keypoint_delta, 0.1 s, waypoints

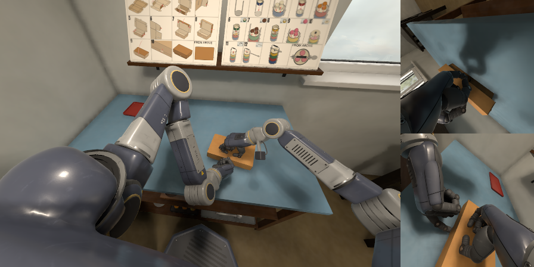R 136 521 338, -2 100 0, -92 -2 38, 9, tips 17 29 106, 18 64 107, 6 43 74, -10 40 66, -21 39 59. L 77 512 312, -6 28 96, -87 -49 9, 0, tips 33 -78 95, 28 -109 121, 5 -40 64, -10 -37 58, -22 -38 55. Base. Head 27 48. Camera 574, 0 74 67, 100 0 0

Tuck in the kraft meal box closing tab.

R499503499506501500498500503t500499501i499501501m500500500r500500500l500500500 L503506509499500499499500499t500500500i501500500m500500500r500499501l500500500 B500501499 E499500
